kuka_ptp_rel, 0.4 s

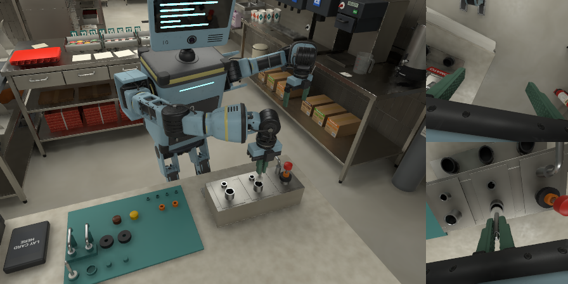R joints 109 -2 -90 53 96 -94 68, 548 22 206, 0 0 -100, 22 97 0, 9. L joints 133 75 -96 117 -71 108 -135, 342 383 296, 0 0 -100, 0 100 0, 110. Torso joints 502. Base. Camera 1089 -547 906, -67 44 -60, 54 84 2

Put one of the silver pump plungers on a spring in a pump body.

R: PTP_REL {A1 -2.20, A2 0.38, A3 -0.58, A4 1.04, A5 -1.43, A6 1.78, A7 0.50}
R: GRIP(0.0)
